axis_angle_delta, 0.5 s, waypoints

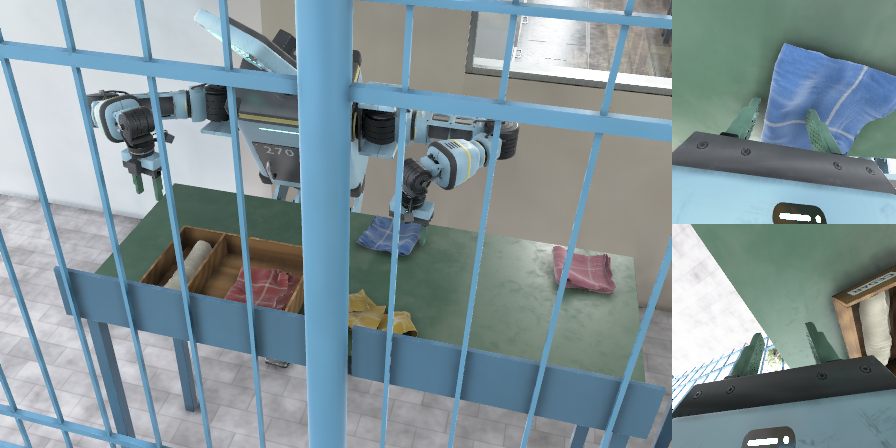R 454 -301 139, 0 1 -100, 25 97 1, 58. L 300 389 17, -7 -1 -100, -14 -99 2, 63. Base. Camera 1873 616 1170, -79 -22 -58, -27 96 0

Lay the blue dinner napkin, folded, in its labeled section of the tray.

right position: 0.0 0.0 0.0
left position: 0.0 0.0 -0.6
base: 0.0 0.0 0.0
